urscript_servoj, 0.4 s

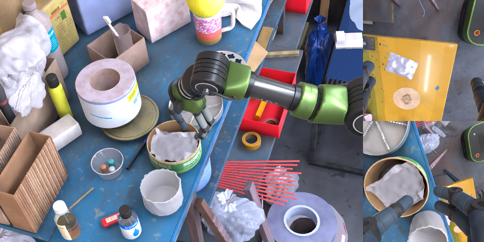R joints -12 80 32 163 75 25, 847 -90 1394, 0 0 -100, -97 24 0, 28, tips 0 -23 146, 12 22 146, -12 22 146. L joints 0 39 37 0 -116 0, 600 222 944, 0 0 -100, -100 0 0, 126, tips 0 75 145, 12 -74 147, -12 -74 147. Torso joints 816. Camera 440 752 2527, 30 -58 -76, -94 -34 -11
servoj([-0.2081, 1.3925, 0.5591, 2.8523, 1.3142, 0.4310]) # right
rq_move(199) # right
set_thumb([0.000, -0.023, 0.146]) # right
set_index([0.012, 0.022, 0.146]) # right
set_middle([-0.012, 0.022, 0.146]) # right
servoj([0.0004, 0.6754, 0.6522, -0.0005, -2.0240, -0.0007]) # left
rq_move(0) # left
set_thumb([0.000, 0.075, 0.145]) # left
set_index([0.012, -0.074, 0.147]) # left
set_middle([-0.012, -0.074, 0.147]) # left
set_torso([0.816])

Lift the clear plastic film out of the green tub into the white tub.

servoj([-0.2203, 1.3269, 0.6045, 2.8481, 1.2963, 0.4403]) # right
rq_move(218) # right
set_thumb([0.000, -0.018, 0.145]) # right
set_index([0.012, 0.018, 0.146]) # right
set_middle([-0.012, 0.018, 0.146]) # right
servoj([0.0005, 0.6762, 0.6505, -0.0005, -2.0233, -0.0008]) # left
